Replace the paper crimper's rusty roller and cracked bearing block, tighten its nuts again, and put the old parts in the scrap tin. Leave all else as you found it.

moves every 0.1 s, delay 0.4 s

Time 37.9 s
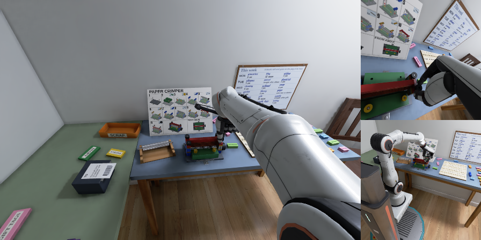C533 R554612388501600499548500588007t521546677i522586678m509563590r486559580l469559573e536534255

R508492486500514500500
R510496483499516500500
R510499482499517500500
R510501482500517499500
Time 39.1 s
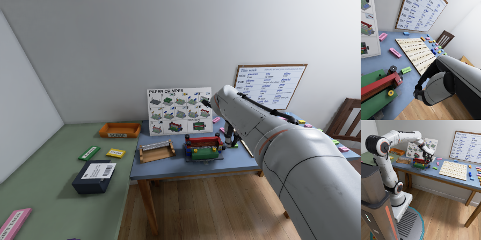C533 R563610373500600501587499549007t522547677i522587678m509564589r485560580l469560572e536535249

R500522500500517500500
R500523500500515499500
R500526500499508500500
R500528499499502500500
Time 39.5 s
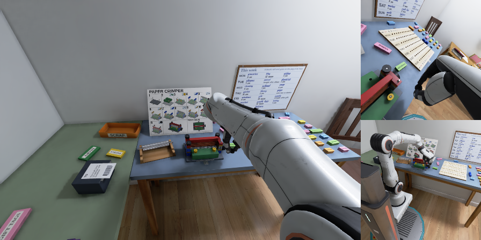C533 R563619372500600501597500525007t522547677i522587678m509564589r485560580l469560572e537534258

R501524499
R501517500500500500500
R501510500
R500505499
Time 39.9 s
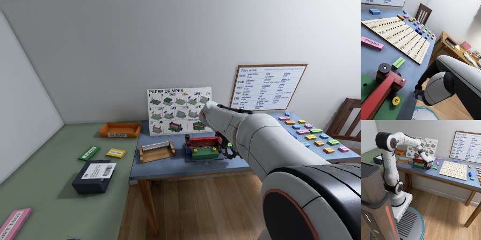C533 R563631372501600500599499511007t522547677i522587678m509564589r485560580l469560572e536534266

hold
hold
hold
Rt500509498i501491498r500501499
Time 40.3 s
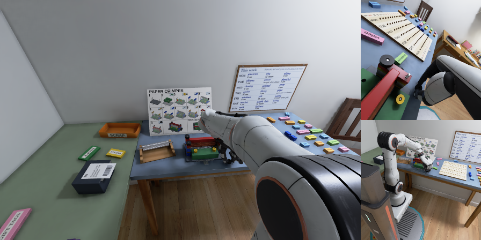C533 R563636372501600500599499511007t522547677i522587678m509564589r485560580l469560572e536534268

R500498500t500503499i500497499r500500499
Rt500499500i500501500r500499500
R500498500t500499500r500500501
R501497499t500498500i500502500
R501495499t500498500i500502500
